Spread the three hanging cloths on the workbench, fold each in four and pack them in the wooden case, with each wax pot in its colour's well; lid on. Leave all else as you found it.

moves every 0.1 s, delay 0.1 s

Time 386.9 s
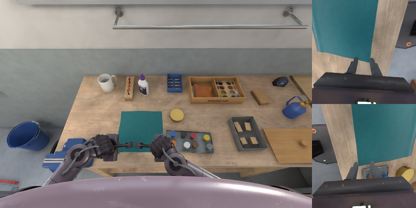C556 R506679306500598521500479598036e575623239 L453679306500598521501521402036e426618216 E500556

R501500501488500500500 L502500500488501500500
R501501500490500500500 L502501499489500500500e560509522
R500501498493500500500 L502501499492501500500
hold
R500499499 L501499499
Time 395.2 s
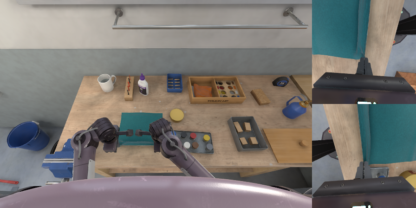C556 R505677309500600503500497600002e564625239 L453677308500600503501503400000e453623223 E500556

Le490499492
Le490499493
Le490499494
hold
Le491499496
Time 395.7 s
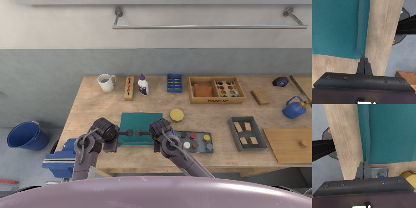C556 R505677309500600503500497600002e564625239 L453677308500600503501503400000e449622219 E500556

hold
hold
Re497501496
hold
Re495500496
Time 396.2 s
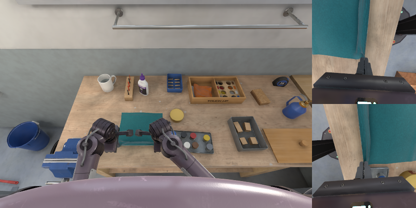C556 R505676309500600504500496600002e563625238 L453677308500600503501503400000e447622218 E500556

R501498500 L500498500
R501495501 L500495501
R501490503 L500489504
R501485507 L501484508500501501500
R502483510 L502482510
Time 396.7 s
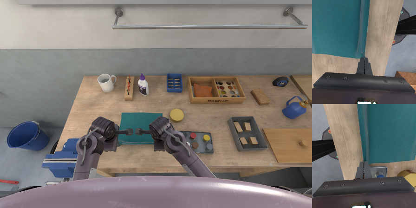C556 R505673310500600503500497600002e561625238 L453673310500600503501503400000e449622220 E500556

R502483512 L501483512
R501484513 L501484514501500500500
R501485514 L501485515
R501487515 L500487516
R500489517 L500489517
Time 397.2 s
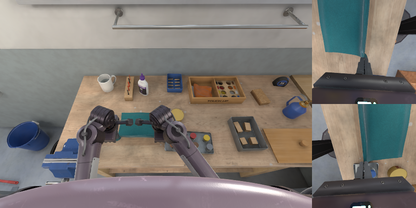C556 R506665318500600503500497600002e556625243 L453665318500600504500504400000e452624229 E500556

R501491518 L501491519
R501493518 L501493520
R501495519 L500495520
R501497519 L500496519
R501499519 L501498519
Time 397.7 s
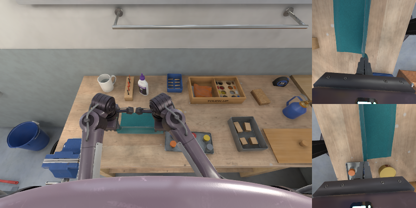C556 R506661328500600503500497600002e551624251 L454661329500600504500504400000e453625240 E500556

R501501519 L501501520
R501503519 L500504520
R501506519 L500506519
R501508518 L501508518
R501509517 L501509518
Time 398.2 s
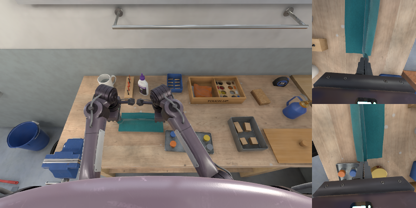C556 R506664340500600503500497600002e548622259 L454664341500600504500504400000e451624251 E500556

R502510516 L500510517
R502511516 L500511516
R501512515 L501512515
R501514514 L501513515
R501515513 L500515514
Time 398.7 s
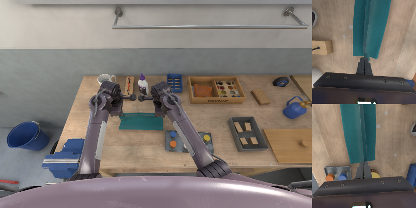C556 R506670349500600503500497600002e546619266 L454670350500600503500503400000e448622259 E500556

R501516511 L500516512
R501517509 L501516510
R502517509 L501517509
R502516507 L500516508
R502513504 L501512505
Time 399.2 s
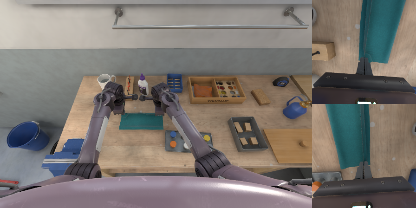C556 R506680355500600503500497600002e545617272 L454680356500600503500503400000e445620265 E500556

R502509502 L501508502
L500503500
hold
L500499499
hold
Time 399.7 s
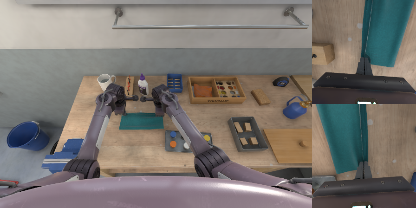C556 R507683356500600504500496600002e545616273 L454683358500600504500504400000e445620266 E500556

R501498498 L500498498
R501494497 L500494497
R501489494 L500489494499500500500
R501484490 L500484490
R501482487 L501482487500500500500
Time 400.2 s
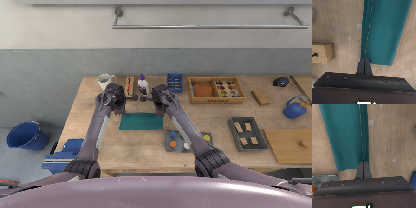C556 R506680354500600504500496600002e546617270 L454680356500600503500503400000e446621264 E500556

R501483486 L501482485
R501484485 L500482484
R501486484 L500484484
R501487482 L500486483
R501487481 L500487481
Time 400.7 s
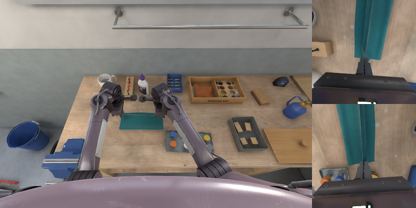C556 R507671347500600504500496600002e548621263 L454671348500600503500503400000e449623256 E500556

R501489480 L500488480
R501491479 L500490479
R501493478 L500493478
R500495478 L500496477
R501498477 L500498477
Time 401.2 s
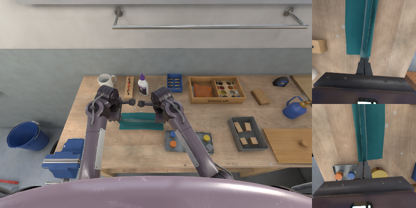C556 R506666336500600504500496600002e550623254 L454666337500600503500503400000e452625246 E500556

R501499477 L500498478
R501499483 L500499483
R501501498 L500501497
R501504511 L501504511
R500505519 L500505520
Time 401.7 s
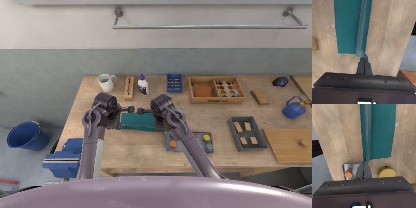C556 R507667331500600503500497600002e551624252 L454666333500600503500503400000e452625243 E500556

R500505522 L500506522
R500506520 L500507520
R501508517 L500508517
R501510515 L500510515
R501512515 L500513514
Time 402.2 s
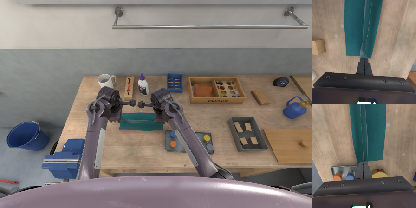C556 R507671341500600503500497600002e549622259 L454670342500600503500503400000e449624252 E500556

R501514514 L500516514
R501516512 L500517513
R501517510 L501517510
R501517508 L501517507
R501513505 L500513505
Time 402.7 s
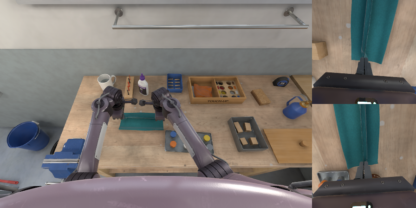C556 R506681348500600503500497600002e547620265 L454681350500600503500503400000e446622259 E500556

R501508502 L500508502
R501503500 L500503500
hold
hold
R502499499500500500540 L501498499500500500540
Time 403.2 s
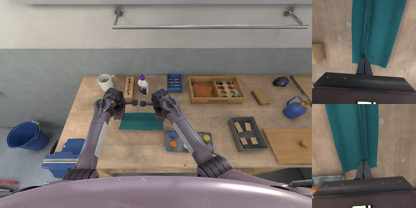C556 R506683349500600504500496600002e547619267 L454683351500600503500503400000e445622260 E500556

R502498500500500500540 L501497499501500500540
R501496500500500500540 L501495500501500500540
R501493499500500500539 L500494499500500500540
R500493499 L501493498500500500528
R500494499 L501494498
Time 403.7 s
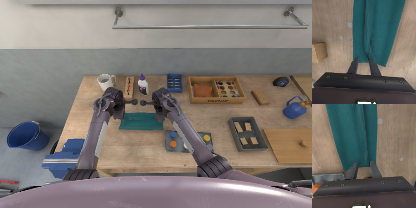C556 R507681349500600503500497600042e547619266 L454681351500600504500504400046e446622259 E500556

L501496497
hold
hold
L500499498
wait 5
R501499498
hold
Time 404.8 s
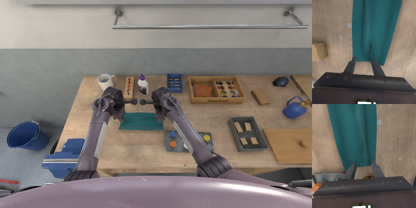C556 R507680349500600503500497600046e547619266 L454680350500600504500504400046e446622258 E500556

hold
hold
R502500500498500500514 L500500494498500501514
R503502501497500500500 L499501489496500501500
R503504501498499501500 L498504489
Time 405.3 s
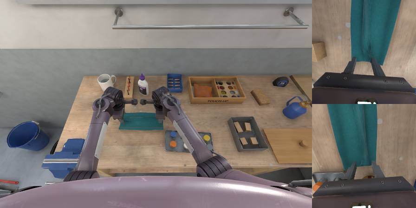C556 R507681350500600501500499600050e546619268 L454680348499600501500501400046e446623258 E500556

R503507500 L498508492
R502507499500500500500 L498508495
R503506499 L498506498
R502503501 L499504502
R501501503 L500501505
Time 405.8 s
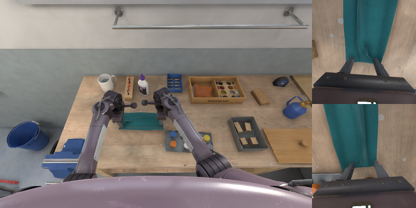C556 R508684350500600500500500600060e547618269 L453684347500600500500500400060e445623257 E500556

R500499505 L501499507
R500499506 L501499508
R501499506 L500499509
R501499506 L500498509
R501499506 L500498509
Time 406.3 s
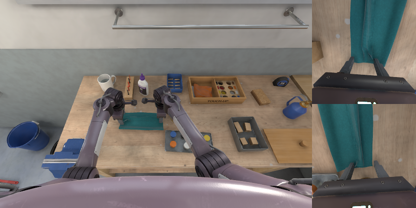C556 R508684354500600500500500600060e546616272 L453684351499600500500500400060e445621262 E500556

R501499507 L501499509
R501499507 L501499509
R500499506 L500498509
R500499506 L500499508
R501498506 L501499509
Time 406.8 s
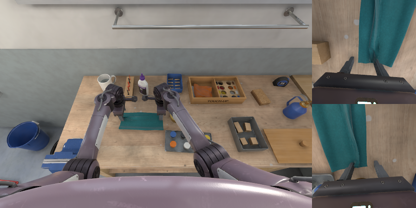C556 R508684358500600500500500600060e545614276 L453684357500600500500500400060e444619268 E500556

R501498507501500500500 L501499509501500500500
R500498507502500500500 L500498509502500500500
R500499507503500500500 L500498508502500500500
R501498508503500500500 L501498509503500500500
R501499508502500500500 L501498509503500500500
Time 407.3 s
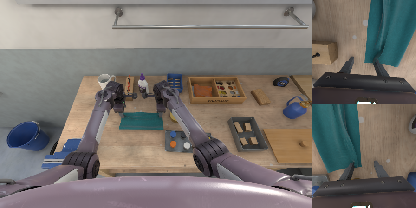C556 R508684363500600503500497600060e544612279 L453684363500600503500503400060e444617272 E500556

R501499507502500500500 L501499508502500500500
R501498507503500500500 L501499509502500500500
R501498507 L501498508503500500500
R501499505502500501500 L501498506503500500500
R500499504503500501500 L500498506
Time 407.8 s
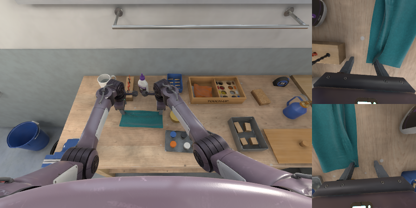C556 R508684367500600507499493600060e544610281 L453684367500600507500507400060e443616274 E500556

R501499502502500500500 L500498503501500500500
L501499500501500500500
hold
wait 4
L501498498
hold
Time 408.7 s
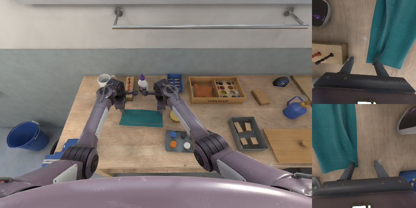C556 R508684368500600509499491600060e545610282 L453683368500600509500509400060e443616275 E500556

hold
hold
R501496498 L500496499
R501492498 L500494498
R501492498500501500500 L500493498
R501493499 L500493498
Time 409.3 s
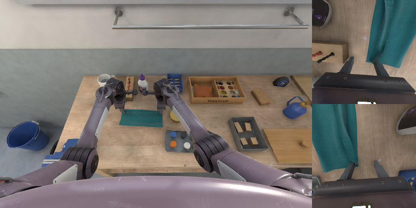C556 R508682368500600509500491600060e545611281 L453682368500600509500509400060e443616274 E500556

hold
R500498499
L501499499
hold
hold
R501499498502499500464 L501499500501500500464
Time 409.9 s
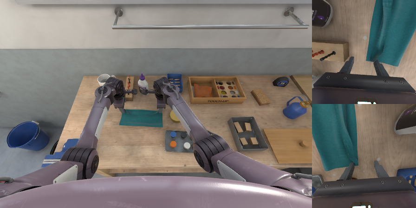C556 R508681368500600508500492600060e545611281 L452681368500600509500509400060e443616274 E500556

R501500497504499499500 L502499501502500499500
L501499501
R501500499501500500500 L501499500501500500500
R501501501 L500501500
R501502501 L500503501
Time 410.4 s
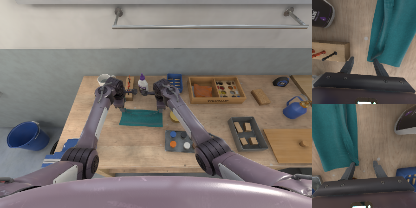C556 R508681368500599512499488599040e546612280 L453681369500599511500511401045e443616274 E500556

R502502502 L500502503
R502502503 L499502503
R503502504 L499502504
R503502504 L499502504
R503501504 L499501504
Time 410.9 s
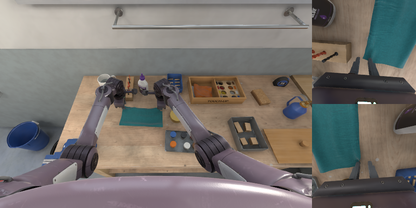C556 R509683370500599512499488599024e546610282 L452683371500599511500511401024e442614277 E500556

R503500504 L499500504
R503500503 L500500504
R502500503 L500499503
hold
L500499499
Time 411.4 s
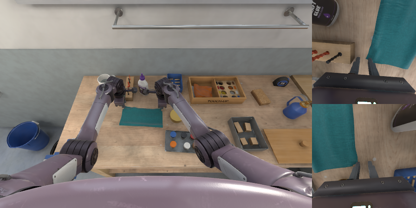C556 R510684373500599512499488599024e545608284 L452683374500599511500511401024e442613279 E500556

hold
hold
hold
hold
R501490498501500500518 L501491498500499500514
R501480498 L501483498500497500500
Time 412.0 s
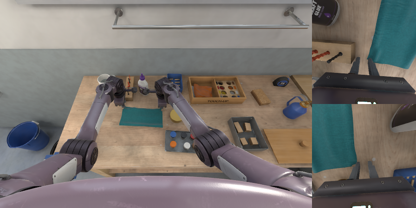C556 R510682372500599513499487599024e545609283 L452682374500599511501511401024e442613279 E500556

R503475496502501501500 L501482497500493500500
R505473495503501501500 L501485496499488499500
R508475493502500500500 L502490494499485499500
R510478492501500500500 L502493493499483499500
R514482490501500500500 L501495491499483499500
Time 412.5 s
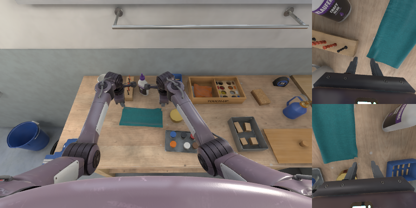C556 R513669370500599516500484599042e549614278 L452676372500600509524509403038e444615277 E500556

R516484489502500500500 L501496490498483499500
R517486488502500500500 L502497489498483498500
R518487488 L502497488499483498500
R519488487501500500500 L502497488499483499500
R518490487502500500500 L502498489499483499500
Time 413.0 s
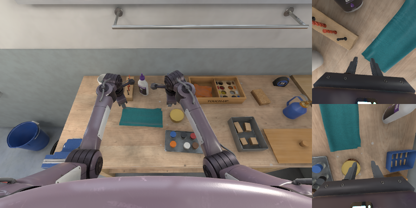C556 R522661364499598519500481598042e553619269 L452674367500600506554505416038e446617272 E500556

R518491488 L501498490499483499500
R517492489501500499500 L501499489499483499500
R515492489501500499500 L501500490499483499500
R515492489501501500500 L502500490499484498500
R515493490502501500500 L502501489499484498500
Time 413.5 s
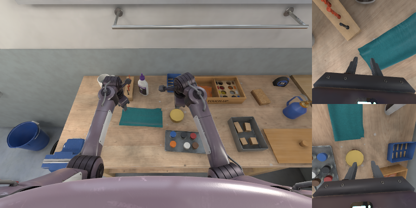C556 R532656358500598522501478597042e555622261 L453674361501600505580502440038e448619268 E500556

R515493490 L502501488499483499500
R515493490501501500500 L502501488499483499500
R515494490 L501501489500483499500
R516495489501501500500 L501503490499483498500
R517495488 L501504491499483498500
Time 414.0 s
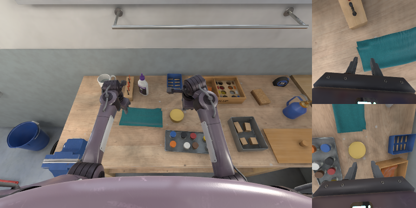C556 R539654354500597524502476597042e557623255 L454675356502600504594499467038e449621263 E500556

R518496486501501500500 L501504492499483499500
R520498485501501500500 L501506494499484499500
R523499482501501500500 L500510496500487499500
R525499479501502500500 L500515497500491499500
R523499481 L500517499
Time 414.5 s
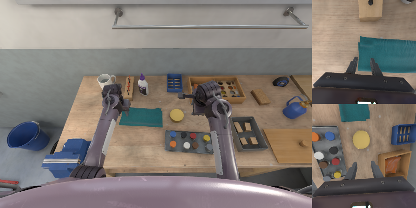C556 R551653345501597526505474596042e556625244 L454681354504600503600497493038e450621262 E500556

R517499485 L500516500500499500500
R509500491 L500509500
hold
L500502499
hold
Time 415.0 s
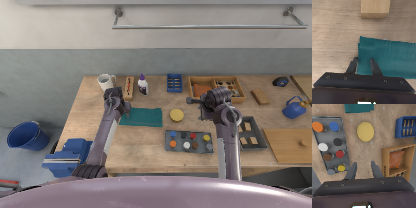C556 R556653341501596526505474596042e554625241 L454685354503600503600497494038e451621263 E500556

hold
hold
R499499500
hold
R499500500
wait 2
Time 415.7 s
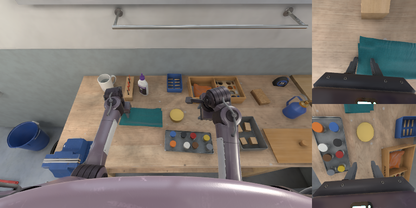C556 R556653342501597526505474596042e555625241 L454685354503600503600497494038e451621263 E500556

hold
L500502499500501500495
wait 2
L500502499501500499500
L500502499501500499495
hold
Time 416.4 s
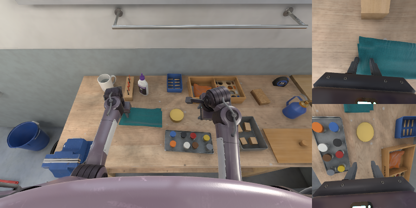C556 R556653342501597526505474596042e555625241 L454685355504600503600497494029e451621263 E500556

L501502498500501500495
hold
R500499499 L500502498500500500495
hold
L499502498500500500495
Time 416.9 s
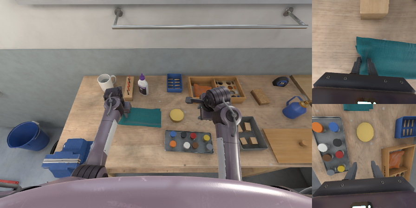C556 R556653342501597526505474596042e554625241 L454685354504600503600496494019e451621263 E500556

hold
L498502498500500500496
hold
L499502498500500501497
hold
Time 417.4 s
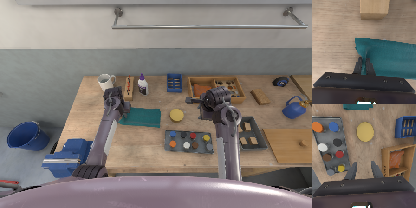C556 R556653342501597526505474596042e554625241 L454685354504600504600496494010e451621263 E500556

hold
hold
L499502498500501500497
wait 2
L499500498500500500497
L499498498
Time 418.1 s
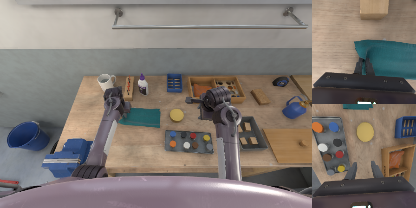C556 R556653342501597526505474596042e554625241 L454685354504600504600497493008e451621262 E500556

L499494498
L500490499
L501487499500500501500
L502486498
L503486499500500501500
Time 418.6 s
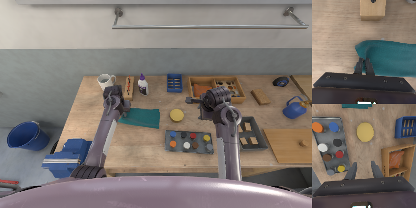C556 R556653341501597526505474596042e554625241 L455679354503600503600498494008e450621262 E500556

L504488499
L503492499
hold
hold
hold
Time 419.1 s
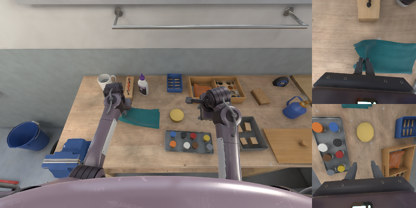C556 R556653341501597526505474596042e554625241 L456676354502600503600498494008e449621262 E500556

hold
hold
L499500500
hold
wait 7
Le497501499
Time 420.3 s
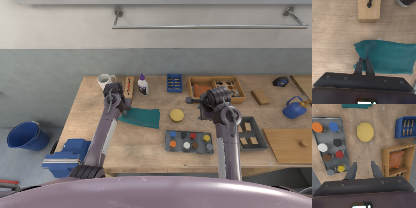C556 R556653341501597526505474596042e554625241 L456677354502600503600498494008e449621262 E500556

hold
hold
hold
L503495498
L506490497500500501500
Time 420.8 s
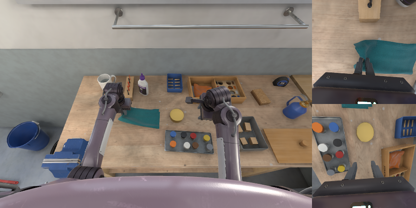C556 R556652341501597526505474596042e554625241 L456676354502600503600498494008e448622261 E500556

L509486497
L512483497500500501500
L516483497501500501500
L517486497e506498505
L519489496
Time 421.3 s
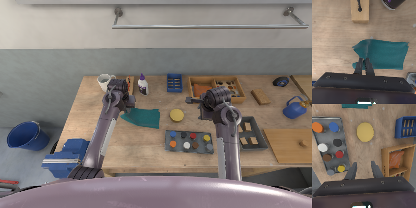C556 R556653341501597526505474596042e554625241 L463668353500600504600500494008e449622262 E500556

L520490496
L517493498
L512495498
L506498498
hold
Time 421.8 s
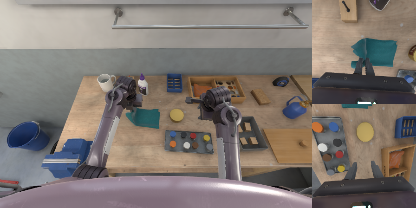C556 R556653341501597526505474596042e554625241 L471665352500600504600500494008e451621262 E500556

hold
hold
L500499499
hold
hold
L504500498
